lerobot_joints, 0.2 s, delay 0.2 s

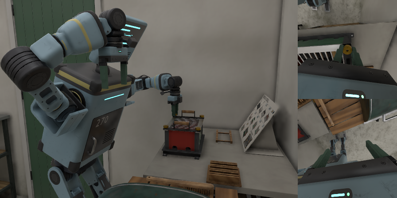R joints 160 54 -90 110 -47 115 -114, 325 -266 442, 0 0 -100, 0 -100 0, 110. L joints 114 101 -86 128 94 -96 -162, 299 472 161, 0 0 -100, 17 99 0, 25. Torso joints 450. Base. Camera 772 -968 532, -41 90 -18, 91 41 -2
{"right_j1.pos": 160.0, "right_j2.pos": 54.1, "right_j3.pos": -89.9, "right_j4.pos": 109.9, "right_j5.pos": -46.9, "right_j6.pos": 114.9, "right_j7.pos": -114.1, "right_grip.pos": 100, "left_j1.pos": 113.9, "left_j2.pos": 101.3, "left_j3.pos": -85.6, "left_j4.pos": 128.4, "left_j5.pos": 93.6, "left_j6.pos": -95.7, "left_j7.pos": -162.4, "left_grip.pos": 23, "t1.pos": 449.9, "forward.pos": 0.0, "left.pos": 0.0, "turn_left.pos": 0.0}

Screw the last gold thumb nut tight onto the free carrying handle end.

{"right_j1.pos": 160.0, "right_j2.pos": 54.0, "right_j3.pos": -89.9, "right_j4.pos": 109.9, "right_j5.pos": -46.9, "right_j6.pos": 114.9, "right_j7.pos": -114.1, "right_grip.pos": 100, "left_j1.pos": 112.4, "left_j2.pos": 101.3, "left_j3.pos": -84.4, "left_j4.pos": 128.2, "left_j5.pos": 94.0, "left_j6.pos": -95.4, "left_j7.pos": -143.4, "left_grip.pos": 33, "t1.pos": 449.9, "forward.pos": 0.0, "left.pos": 0.0, "turn_left.pos": 0.0}
